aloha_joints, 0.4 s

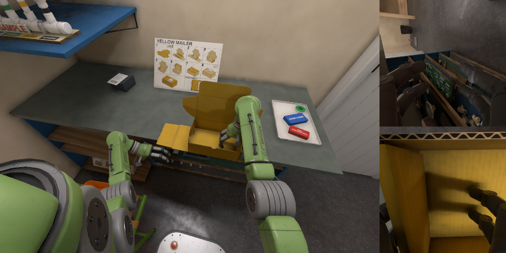R joints -13 9 63 35 51 -134 -29, 568 -77 816, 0 2 -100, -3 100 2, 75, tips 18 -46 146, 18 45 146, -18 47 147, -18 -46 147. L joints 35 5 29 50 106 -142 -56, 463 246 708, 9 -82 -56, -7 56 -83, 47, tips 19 32 147, 18 -31 147, -18 -32 147, -18 32 146. Torso joints 617. Base. Head 14 50. Camera 106 21 1460, 62 15 -77, 24 -97 0
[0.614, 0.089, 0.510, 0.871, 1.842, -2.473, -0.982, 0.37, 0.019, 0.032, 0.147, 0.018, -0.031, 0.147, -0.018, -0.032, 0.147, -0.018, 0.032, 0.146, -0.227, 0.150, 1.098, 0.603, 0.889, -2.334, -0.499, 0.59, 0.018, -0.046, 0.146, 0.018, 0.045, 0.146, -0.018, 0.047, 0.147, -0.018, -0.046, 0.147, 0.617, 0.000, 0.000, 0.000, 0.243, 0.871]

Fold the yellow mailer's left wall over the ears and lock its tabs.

[0.621, 0.082, 0.623, 0.864, 1.916, -2.532, -0.841, 0.37, 0.019, 0.032, 0.147, 0.018, -0.032, 0.147, -0.018, -0.032, 0.147, -0.018, 0.032, 0.146, -0.234, 0.149, 1.082, 0.607, 0.861, -2.328, -0.504, 0.48, 0.018, -0.046, 0.146, 0.018, 0.037, 0.147, -0.018, 0.045, 0.147, -0.018, -0.046, 0.146, 0.617, 0.000, 0.000, 0.000, 0.241, 0.870]
